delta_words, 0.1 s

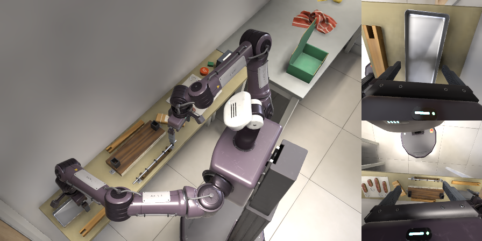R 19 1074 687, 0 100 0, -51 0 -86, 110. L -428 1399 510, 0 100 0, -74 0 68, 110. Base. Camera 2230, 2 83 56, 100 -2 0

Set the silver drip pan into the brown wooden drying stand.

R right 0 tipaway 0 L down 12 away 1 tipaway 0 close 6 B500500500
